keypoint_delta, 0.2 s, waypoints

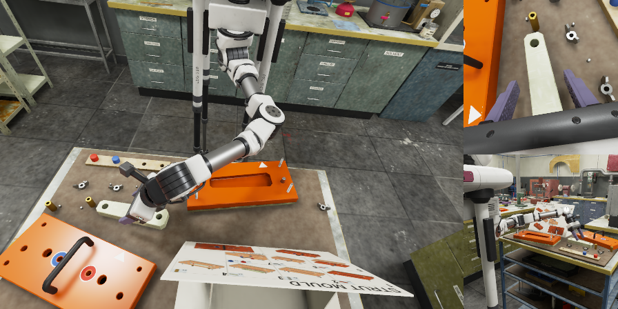R -215 586 292, -62 78 10, 15 0 99, 68. Base. Camera 649, 7 76 65, 100 -10 0

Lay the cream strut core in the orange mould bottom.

R501507500501500499501500499 B500500500
